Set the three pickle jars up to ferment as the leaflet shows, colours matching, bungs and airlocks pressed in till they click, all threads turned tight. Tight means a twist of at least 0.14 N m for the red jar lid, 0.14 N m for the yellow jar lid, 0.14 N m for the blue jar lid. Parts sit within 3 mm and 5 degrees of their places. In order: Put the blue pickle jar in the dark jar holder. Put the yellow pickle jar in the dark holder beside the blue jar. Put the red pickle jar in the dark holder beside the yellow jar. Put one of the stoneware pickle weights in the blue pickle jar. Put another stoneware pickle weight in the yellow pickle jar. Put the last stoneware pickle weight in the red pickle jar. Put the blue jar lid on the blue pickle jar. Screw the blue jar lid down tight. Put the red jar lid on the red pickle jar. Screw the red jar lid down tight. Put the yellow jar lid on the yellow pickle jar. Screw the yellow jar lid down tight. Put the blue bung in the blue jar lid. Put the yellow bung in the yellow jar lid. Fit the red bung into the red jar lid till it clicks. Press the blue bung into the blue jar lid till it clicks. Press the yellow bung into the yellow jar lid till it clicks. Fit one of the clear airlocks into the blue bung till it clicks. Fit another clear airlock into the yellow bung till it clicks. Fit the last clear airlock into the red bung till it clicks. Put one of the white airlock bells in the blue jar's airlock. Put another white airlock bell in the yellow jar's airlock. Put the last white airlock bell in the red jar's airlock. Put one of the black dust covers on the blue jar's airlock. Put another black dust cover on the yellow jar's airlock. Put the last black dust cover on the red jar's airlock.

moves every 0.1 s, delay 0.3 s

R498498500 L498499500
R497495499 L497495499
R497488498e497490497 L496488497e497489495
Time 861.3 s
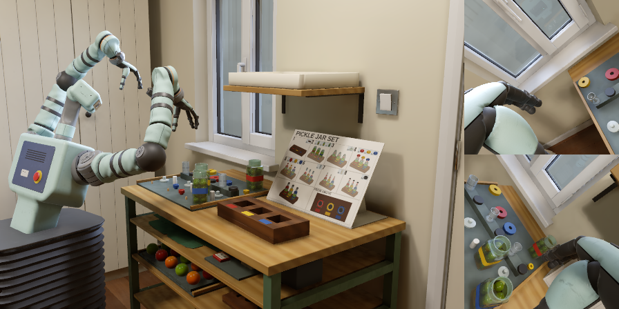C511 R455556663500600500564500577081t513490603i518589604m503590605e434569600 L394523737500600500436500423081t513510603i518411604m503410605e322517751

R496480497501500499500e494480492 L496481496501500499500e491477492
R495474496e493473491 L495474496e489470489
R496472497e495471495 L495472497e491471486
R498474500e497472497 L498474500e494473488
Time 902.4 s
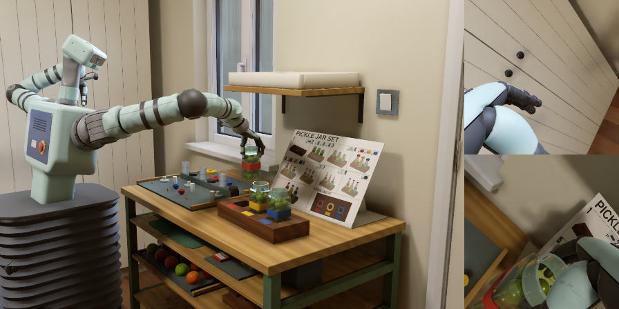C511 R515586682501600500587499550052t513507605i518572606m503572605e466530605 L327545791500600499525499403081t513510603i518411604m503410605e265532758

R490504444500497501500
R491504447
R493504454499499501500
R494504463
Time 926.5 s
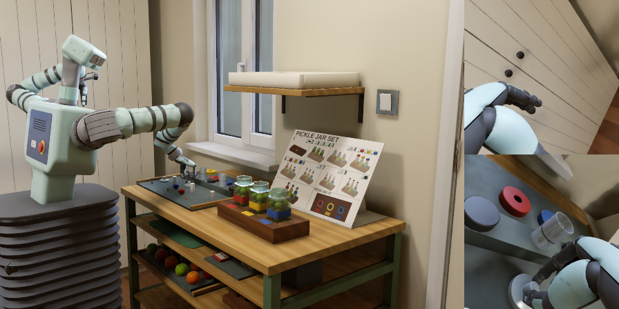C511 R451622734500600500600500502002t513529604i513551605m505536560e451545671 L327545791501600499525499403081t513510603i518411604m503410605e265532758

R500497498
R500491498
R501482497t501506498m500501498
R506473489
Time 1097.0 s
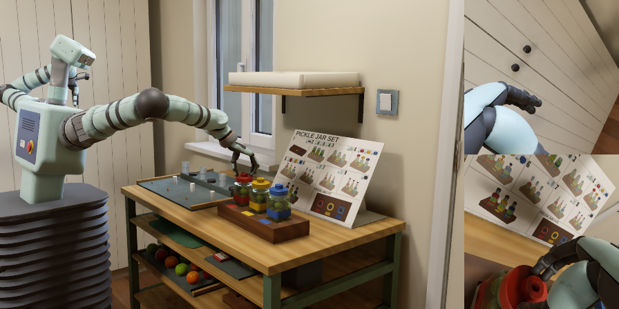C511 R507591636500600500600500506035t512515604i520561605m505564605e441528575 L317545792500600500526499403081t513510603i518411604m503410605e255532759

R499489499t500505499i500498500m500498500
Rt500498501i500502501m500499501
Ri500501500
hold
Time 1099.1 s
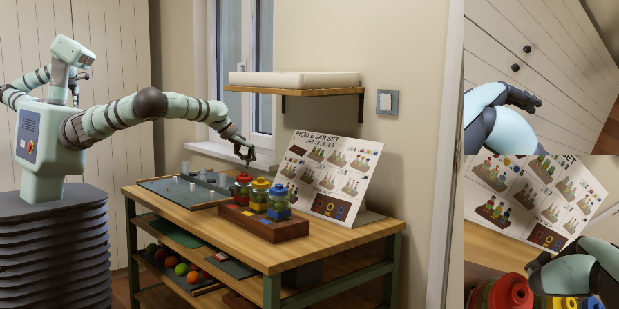C511 R508584636500600500600500506000t528548572i514547606m505538571e440527574 L317545792500600500526499403081t513510603i518411604m503410605e255532759

R502498493502500492500t498498498i500497499
R505498487505500486500
R510499478504502490500
R516499471501504497500
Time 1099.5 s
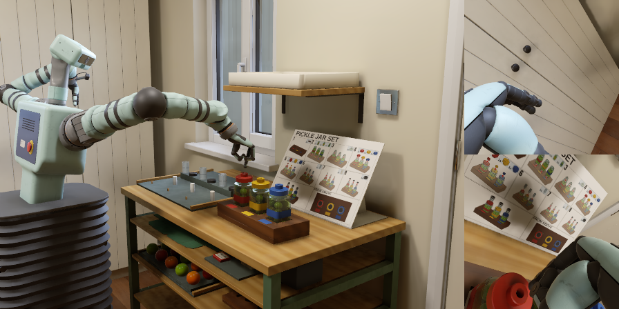C511 R508584635502600501600497506000t519538569i514542605m505537563e440527574 L317545792500600500526499403081t513510603i518411604m503410605e255532759

R523500463500507500500i500501500
R528500457500509500500
R529499454500511500500
R527499454500511499500i500501501
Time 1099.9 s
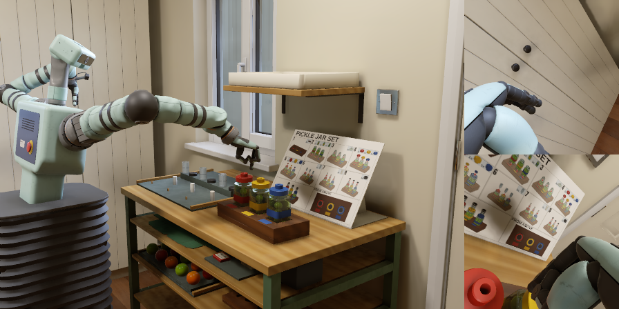C511 R514584624514599504599486502000t518537568i515540604m505537562e436529569 L317545791501600500526499403081t513510603i518411604m503410605e255532759

R524499459500508499500
R520499467499505499500
R513499477499503499500
R508500485
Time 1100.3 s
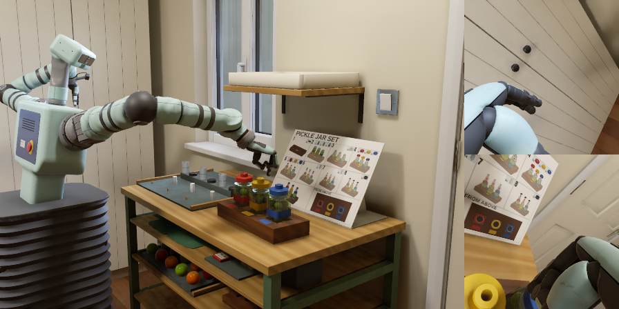C511 R527585604514599503598486486000t518537568i515539604m505537562e435529568 L317545792500600500526499403081t513510603i518411604m503410605e255532759

hold
R500498498
R499498500
hold
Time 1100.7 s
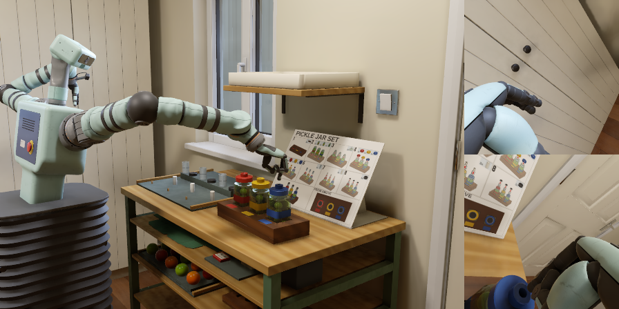C511 R533585595515599502597486483000t518537568i515540604m505537562e437529569 L317545792500600500526499403081t513510603i518411604m503410605e255532759

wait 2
R499502500
R499505500
R499505500
R499505500
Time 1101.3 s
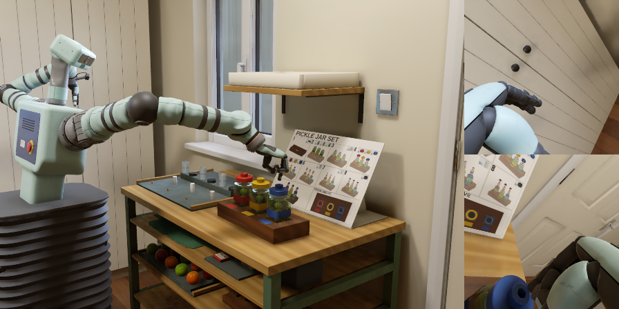C511 R533585595515599501597486483000t518537568i515540604m505537562e437529570 L317545792500600500526499403081t513510603i518411604m503410605e255532759

R499504500
R499503500
R499505499
R499508499500500501500
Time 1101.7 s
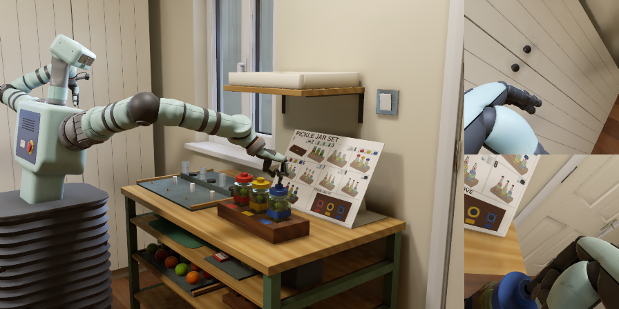C511 R533588595515599501597485483000t518537568i515540604m505537562e437530570 L317545792500600500526499403081t513510603i518411604m503410605e255532759

R500510500i499500500
R500511500
R500513499i500498499
R501515499i500498499
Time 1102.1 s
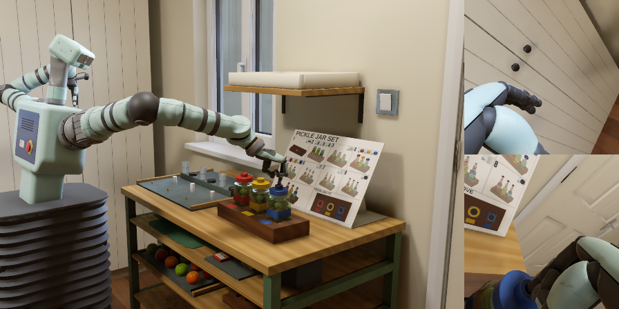C511 R533589595515599501597485483000t518537568i514541605m505537562e438530570 L316545792501600499526499403081t513510603i518411604m503410605e255532759

hold
hold
hold
Ri500497499
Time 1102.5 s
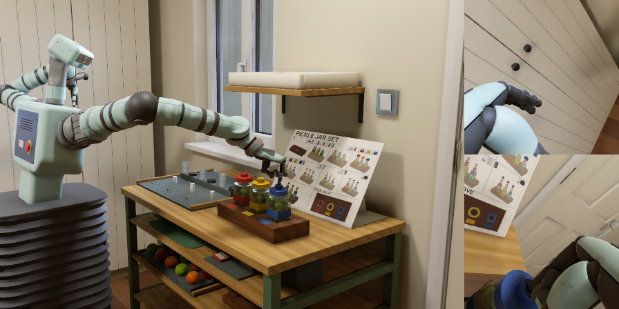C511 R532589595516599501597484483000t518537568i514542605m505537562e438530570 L316545792501600499526499403081t513510603i518411604m503410605e256532759

Ri500496499
hold
R502515499i501496499
R502515499i501496498
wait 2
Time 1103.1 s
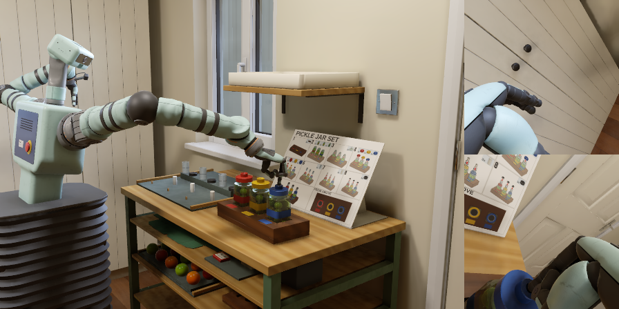C511 R532589595516599501597484483000t518537568i514542605m505537562e438530570 L316545792501600499526499403081t513510603i518411604m503410605e256531759

Ri501494498
R501512499i501496499
R501509499i501495498
R501505499
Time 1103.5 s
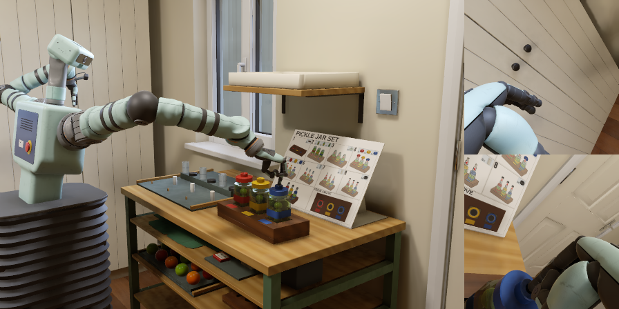C511 R533589595517599501597484483000t518537568i514542605m505537562e438530571 L316545792501600499526499403081t513510603i518411604m503410605e256531759

R500502500i501495498
R500497500
R498493500
R495489503i500499500
